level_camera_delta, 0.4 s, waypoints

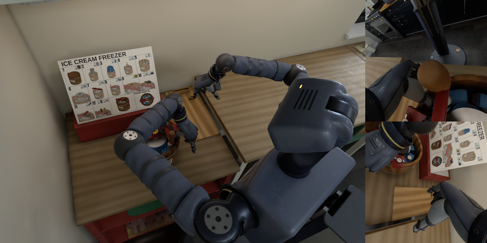R 155 780 772, 29 95 7, -93 27 24, 68, tips 15 -10 124, 15 102 125, 6 44 74, -10 40 66, -21 39 60. L 59 897 580, -15 99 -3, -85 -11 51, 69, tips 15 10 123, 15 -104 124, 6 -44 74, -9 -40 66, -21 -39 60. Base. Camera 1063, 5 78 62, 100 -6 0

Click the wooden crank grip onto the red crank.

R500501500500500500501t499501500i500501500m500501501r500500499l500500500 L500518499499500500499t500499501i500501501m500500501r500500500l500500500 B500500500
